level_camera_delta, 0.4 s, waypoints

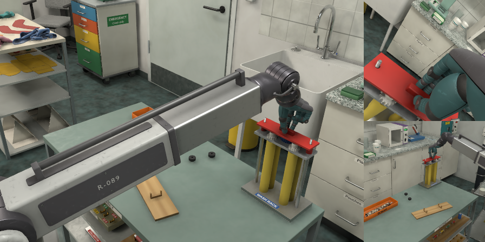R 326 547 941, -1 100 3, 73 -2 68, 8, tips 15 36 122, 23 59 122, 6 58 123, -8 28 64, -17 31 56. Base. Camera 818, 1 49 87, 100 -2 0

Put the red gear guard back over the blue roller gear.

R500500500500500501503t500499500i500501500m500502500r499500500l501500501 B500500500
